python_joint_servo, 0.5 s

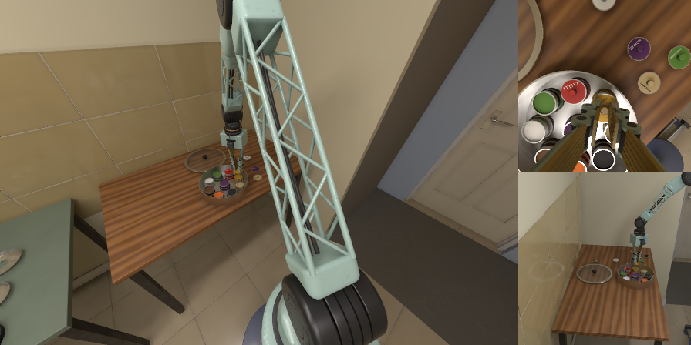R joints 18 41 105 -1 33 38, 756 -244 113, 1 -1 -100, -83 -56 0, 14. Torso joints 151. Base. Camera 46 158 769, 59 -47 -65, -62 -78 0
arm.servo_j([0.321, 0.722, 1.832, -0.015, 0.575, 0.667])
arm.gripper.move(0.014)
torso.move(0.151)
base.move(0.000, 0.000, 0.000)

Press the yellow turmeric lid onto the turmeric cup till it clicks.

arm.servo_j([0.322, 0.737, 1.827, 0.003, 0.580, 0.650])
arm.gripper.move(0.000)
